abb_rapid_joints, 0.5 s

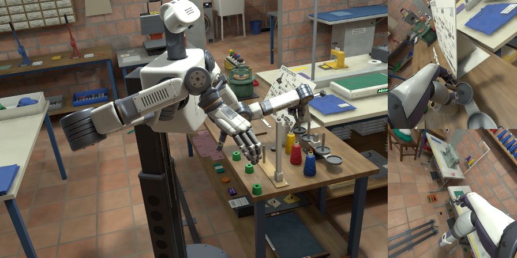R joints 65 110 -39 135 -92 78 -132, 359 -420 475, 0 -1 -100, 96 -29 0, 96, tips 15 -12 123, 21 106 124, 4 106 125, -13 107 122, -28 104 102. L joints 23 18 17 79 -30 -103 86, 479 554 118, 4 4 -100, 43 -90 -2, 17, tips 15 -31 125, 24 -63 126, 6 -63 125, -10 -40 66, -22 -39 59. Torso joints 830. Base. Camera 549 -1262 976, -31 84 -44, 95 30 -10
T_ROB_R: MoveAbsJ [65.4,109.9,-38.7,134.7,-91.6,78.5,-132.0], vmax, fine, tool0;
T_ROB_R: g_MoveTo 96.0;
T_ROB_R: Set_thumb [15.0,-12.0,123.1];
T_ROB_R: Set_index [21.1,105.7,124.2];
T_ROB_R: Set_middle [4.0,106.3,125.3];
T_ROB_R: Set_ring [-12.5,106.7,121.6];
T_ROB_R: Set_little [-28.1,104.4,102.2];
T_ROB_L: MoveAbsJ [22.5,17.7,17.4,79.1,-30.1,-103.4,85.7], vmax, fine, tool0;
T_ROB_L: g_MoveTo 17.0;
T_ROB_L: Set_thumb [14.9,-30.7,124.8];
T_ROB_L: Set_index [23.8,-62.7,125.6];
T_ROB_L: Set_middle [6.4,-62.6,125.1];
T_ROB_L: Set_ring [-10.2,-39.9,66.0];
T_ROB_L: Set_little [-21.7,-39.4,59.2];
Set_torso [830.5];
Set_base [0.0,0.0,0.0];

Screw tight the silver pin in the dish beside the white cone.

T_ROB_R: MoveAbsJ [65.3,109.9,-38.7,134.6,-91.6,78.4,-132.0], vmax, fine, tool0;
T_ROB_R: Set_thumb [14.9,-12.0,123.1];
T_ROB_L: MoveAbsJ [30.9,15.8,20.8,68.1,-36.2,-110.1,99.9], vmax, fine, tool0;
T_ROB_L: g_MoveTo 16.9;
T_ROB_L: Set_thumb [14.9,-30.3,124.7];
T_ROB_L: Set_index [23.8,-62.6,125.6];
T_ROB_L: Set_middle [6.4,-63.0,125.1];
T_ROB_L: Set_ring [-10.3,-39.9,66.1];
T_ROB_L: Set_little [-21.5,-39.6,59.2];
Set_base [-0.1,0.2,0.0];
